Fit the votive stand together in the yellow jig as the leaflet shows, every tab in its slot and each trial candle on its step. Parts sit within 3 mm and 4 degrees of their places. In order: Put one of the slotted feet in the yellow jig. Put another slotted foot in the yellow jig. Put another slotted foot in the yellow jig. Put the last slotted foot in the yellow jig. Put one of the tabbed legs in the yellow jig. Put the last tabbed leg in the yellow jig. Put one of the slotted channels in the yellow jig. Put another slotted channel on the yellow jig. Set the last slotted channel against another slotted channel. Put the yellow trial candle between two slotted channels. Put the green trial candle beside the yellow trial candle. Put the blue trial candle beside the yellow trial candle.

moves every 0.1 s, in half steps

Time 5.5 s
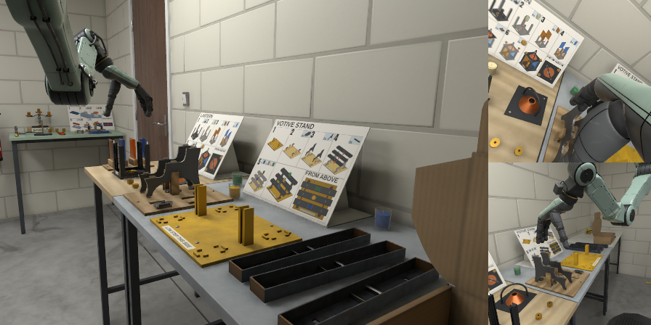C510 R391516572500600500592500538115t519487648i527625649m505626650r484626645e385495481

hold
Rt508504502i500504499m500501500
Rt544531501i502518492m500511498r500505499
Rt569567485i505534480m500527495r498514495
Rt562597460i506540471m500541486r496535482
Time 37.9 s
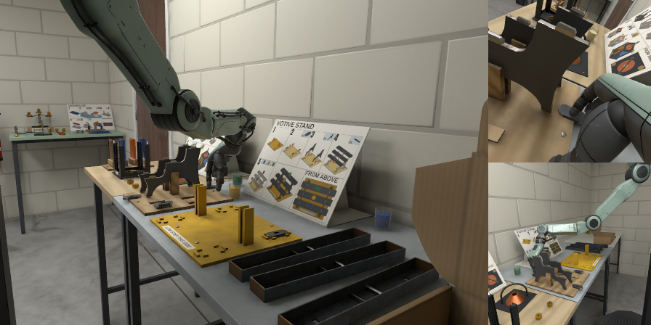C510 R469578560486598485457508590049t520509649i519603650m508552589r486549580e455510468

R502486498
R500480500
R498480502
R498488500
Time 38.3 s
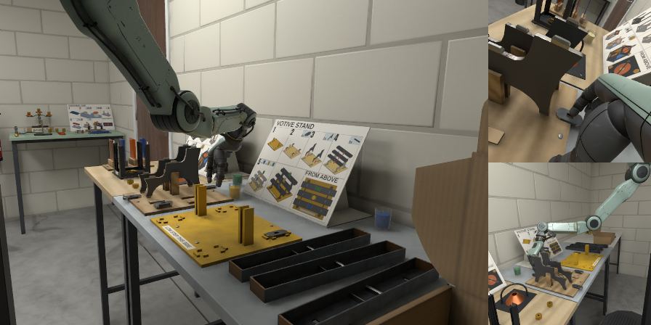C510 R470575560486598485458508590049t520509649i519603650m508552589r486549580e455511468

hold
hold
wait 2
R499488508503496496500t500503497i500496496
R498482518507494493500t500508490i500493490
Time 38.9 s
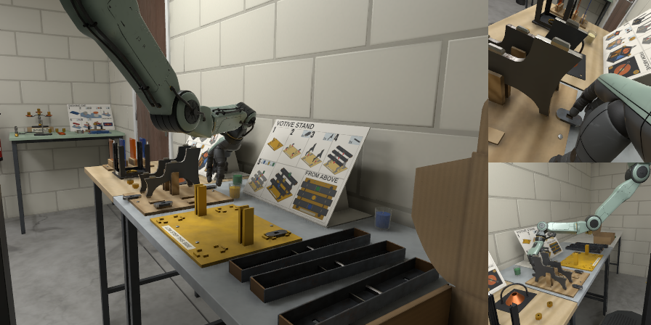C510 R470574560487598485457508590047t520510648i519601649m508552589r486549580e454511468

R493496535513490490500t502511483i502491485
R490516549516488488500t502510483i503491484
R492528545516488488500t502508489i503491490
R494532533515490490500t501507496i501496496
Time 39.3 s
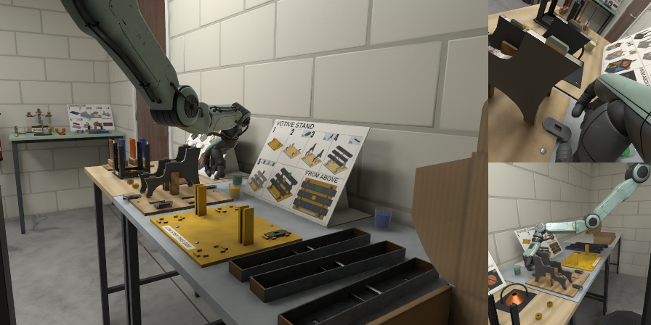C510 R468576570496600494450503586028t522523630i522588631m508552589r486549580e453507472

R496526518511494493500i500497500
R499514506506498497500t500501500i500498500
R500506500
Rt500501500
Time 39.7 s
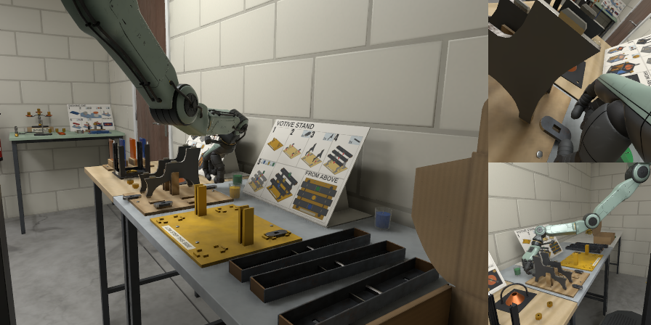C510 R468580572500600499447500585022t522527629i522585631m508552589r486549580e453507473

Rt500501499i500498499r500500499
Rt500501500i500499500r501500500
hold
Ri500501500
R498502498
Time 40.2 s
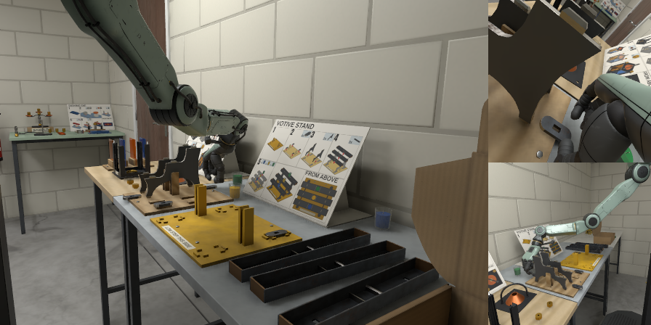C510 R468580572500600500447500585021t522528629i523584630m508552589r487549580e453507473

R493510495r499500500
R485520492500500498500
R487528492
R491530493
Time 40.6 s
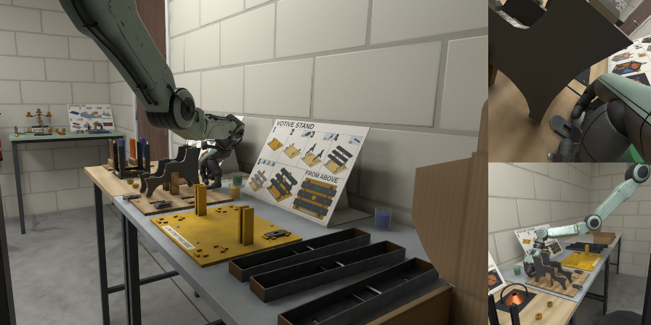C510 R465585571501600500447501585021t522528629i523585630m508552589r486549580e451509471

R496518497
hold
Ri500500501
hold
Rt500502500i500499501
R500504498500500500500t500505500i500496501
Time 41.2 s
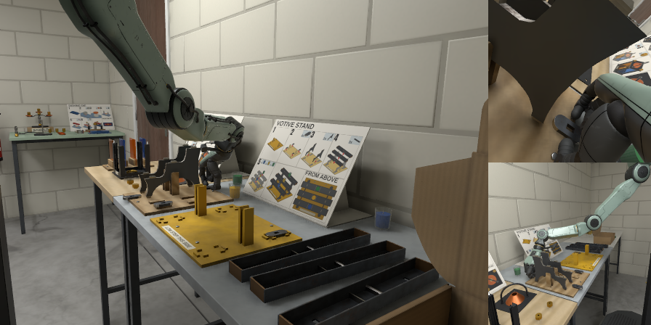C510 R465586571500600500447500585020t522529629i523584630m508552589r486549580e451509471

hold
Rt500504500i500496501
Ri500496501
Ri501496501
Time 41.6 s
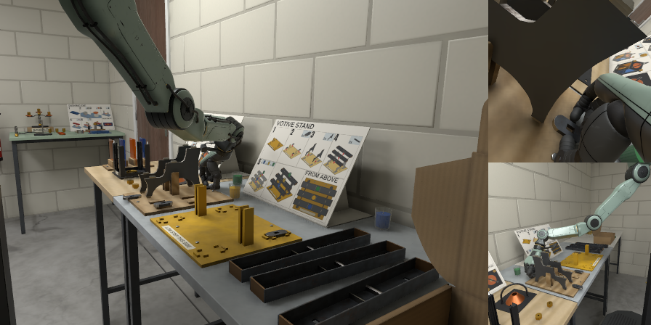C510 R465586571500600500447500585013t522533629i523579630m508552589r486549580e451510471

Rt500502500i501495501
Rt500503500i501495501
Ri500495500
Rt500501499i500499499
Rt500504497i500495497m500500497r500500497
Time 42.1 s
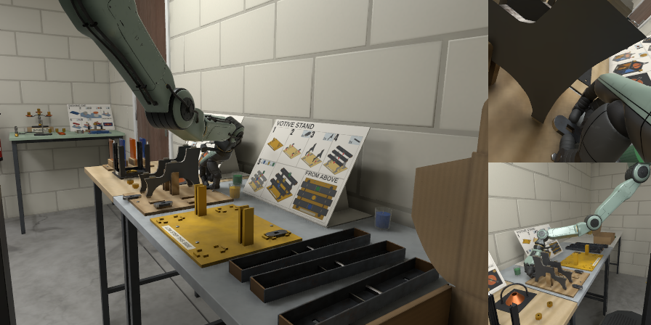C510 R465586571500600500447500585009t522535629i524575630m508552589r486549580e451510471

Rt501508496i501492496m500500496r500500496
R502500498t501509496
R503484496t501509497i502490497m500500496r500500497
R509466493m500500496r500500497
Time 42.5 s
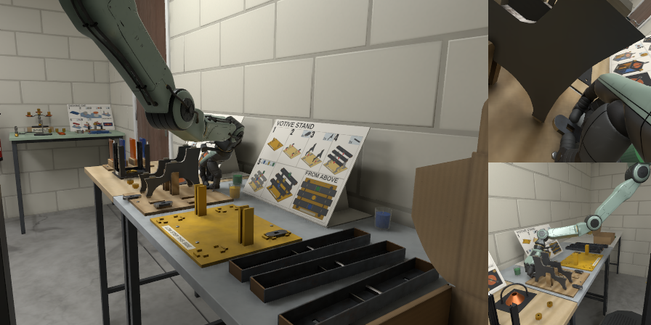C510 R465585570500600500447500585008t522536628i524575630m508552585r486549576e451510470

R531450482t501510496m500500496r500500497
R553444463m500500496r500501497
R562446442i501490495m500500496r500501497
R558452427500498502500
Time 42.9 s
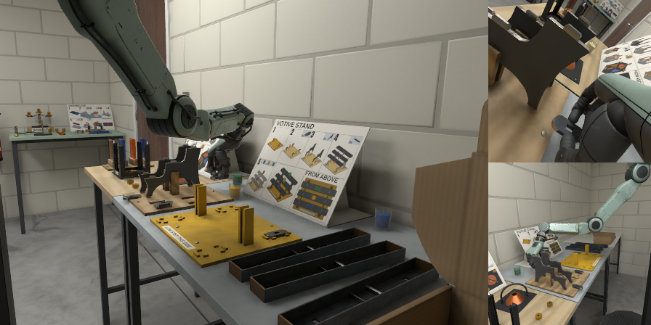C510 R475573563501600501447500585008t522536629i524574631m508552580r486549572e453515464

R544458413m500501497r500501497
R531464405498498500500
R520470398
R514474397m500501499r500501498
